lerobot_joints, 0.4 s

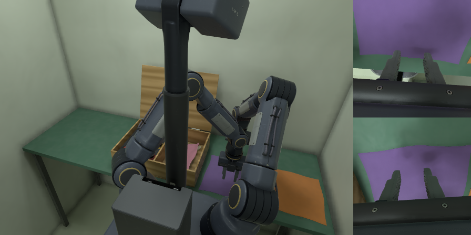R joints -15 48 -7 91 -20 47 25, 511 -122 82, 1 0 -100, -1 -100 0, 38. L joints -52 56 -4 100 -14 41 62, 329 -121 82, 0 0 -100, 0 -100 0, 38. Torso joints 512. Base. Camera -417 -138 846, 79 28 -54, 33 -94 0
{"right_j1.pos": -15.3, "right_j2.pos": 48.1, "right_j3.pos": -7.2, "right_j4.pos": 90.8, "right_j5.pos": -20.2, "right_j6.pos": 46.5, "right_j7.pos": 25.2, "right_grip.pos": 34, "left_j1.pos": -52.4, "left_j2.pos": 55.5, "left_j3.pos": -4.4, "left_j4.pos": 99.6, "left_j5.pos": -14.1, "left_j6.pos": 41.3, "left_j7.pos": 61.5, "left_grip.pos": 34, "t1.pos": 512.5, "forward.pos": 0.0, "left.pos": 0.0, "turn_left.pos": 0.0}

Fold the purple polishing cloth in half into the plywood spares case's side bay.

{"right_j1.pos": -13.5, "right_j2.pos": 54.0, "right_j3.pos": -8.4, "right_j4.pos": 91.9, "right_j5.pos": -21.2, "right_j6.pos": 38.9, "right_j7.pos": 25.8, "right_grip.pos": 34, "left_j1.pos": -52.3, "left_j2.pos": 63.1, "left_j3.pos": -5.4, "left_j4.pos": 99.5, "left_j5.pos": -14.6, "left_j6.pos": 33.6, "left_j7.pos": 62.6, "left_grip.pos": 34, "t1.pos": 512.5, "forward.pos": 0.0, "left.pos": -0.1, "turn_left.pos": 0.0}
